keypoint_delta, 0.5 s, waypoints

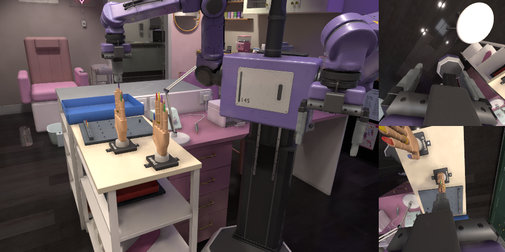R -254 192 1000, 0 100 -1, -88 0 -48, 1. L 293 230 537, 0 100 0, -86 0 51, 94. Base. Camera 475, 1 35 94, 100 -2 0

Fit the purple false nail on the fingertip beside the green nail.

R500506500496499499504499503 L500500500 B500500500
